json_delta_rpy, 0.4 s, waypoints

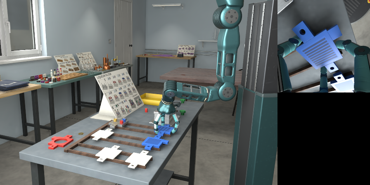R 328 -82 825, 0 0 -100, -2 100 0, 91, tips 0 -64 152, 35 20 153, -48 28 152. Base. Camera 615 1201 1316, -11 -97 -22, -99 11 1

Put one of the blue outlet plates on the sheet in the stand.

{"arm": {"position": {"x": 0.2, "y": 0.0, "z": 0.1}, "grip": 0.46, "thumb": {"thumb_x": 0.0, "thumb_y": 36.0, "thumb_z": -4.9}, "index": {"index_x": -32.0, "index_y": -18.0, "index_z": -15.0}, "middle": {"middle_x": 38.4, "middle_y": -21.8, "middle_z": -10.9}}, "base": {"forward": 0.1, "left": 0.0, "turn_left": 0.0}}
